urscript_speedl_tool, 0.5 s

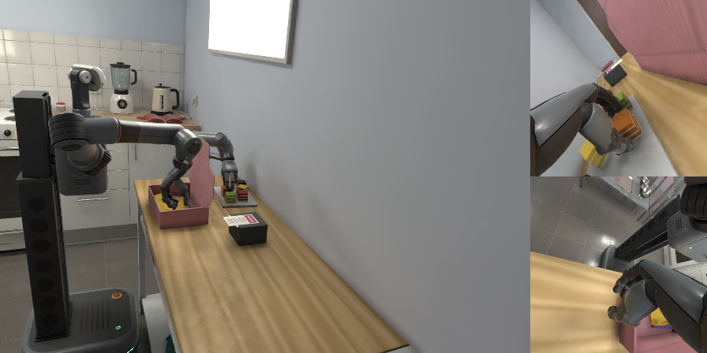R -252 533 1214, 37 93 7, -93 36 8, 26, tips 17 25 123, 25 68 124, 6 68 124, -15 69 121. L -121 628 1654, 10 95 -29, -30 30 90, 58, tips 17 -10 124, 27 -84 125, 6 -84 125, -13 -40 67. Base. Camera 1478, 3 32 95, 100 -9 0

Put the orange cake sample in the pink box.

speedl(in_tool([0.000, 0.000, 0.000, 0.00, 0.00, 0.00]), a=5) # right
rq_move(186) # right
set_thumb([0.000, 0.000, 0.000]) # right
set_index([0.000, 0.000, 0.000]) # right
set_middle([0.000, 0.000, 0.000]) # right
set_ring([0.000, 0.000, 0.000]) # right
speedl(in_tool([0.000, 0.005, 0.021, 0.00, 0.00, 0.00]), a=5) # left
rq_move(111) # left
set_thumb([0.000, -0.006, 0.000]) # left
set_index([0.001, 0.005, 0.000]) # left
set_middle([0.000, 0.005, 0.000]) # left
set_ring([0.000, 0.000, 0.000]) # left
set_base([0.000, 0.000, 0.000])
